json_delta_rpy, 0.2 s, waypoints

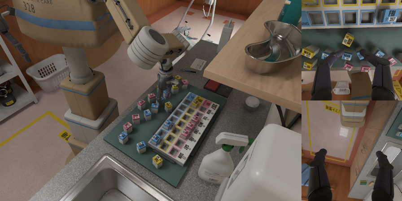R 284 -12 1274, 0 0 -100, 0 100 0, 126, tips 0 -74 146, 0 74 147. L 27 489 1001, 0 1 -100, 97 -22 0, 40, tips 0 29 146, 0 -28 146. Base. Camera 671 660 1640, -67 -25 -70, -35 94 1

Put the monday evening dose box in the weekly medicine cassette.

{"right": {"position": {"x": -0.1, "y": 1.0, "z": 0.3}, "rotation": {"roll": 0.1, "pitch": -0.1, "yaw": 0.0}}, "left": {"position": {"x": -21.2, "y": -22.3, "z": -7.4}, "rotation": {"roll": -0.4, "pitch": 0.1, "yaw": -15.1}, "thumb": {"thumb_x": 0.0, "thumb_y": 0.2, "thumb_z": -0.1}, "index": {"index_x": 0.0, "index_y": -0.6, "index_z": -0.1}}, "base": {"forward": -0.1, "left": 0.0, "turn_left": 0.0}}
